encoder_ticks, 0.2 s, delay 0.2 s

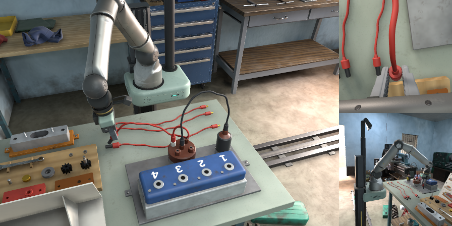R joints 48 31 25 97 -7 62 -108, 486 -232 134, -6 15 -99, 99 -8 -7, 21. Torso joints 527. Base. Camera 1272 -255 819, -76 23 -61, 29 96 -1
2599,2398,2328,3149,1972,2753,820,21,527,0,0,2048

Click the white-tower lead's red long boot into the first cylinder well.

2396,2358,2181,3298,1668,2687,1132,0,527,0,0,2048
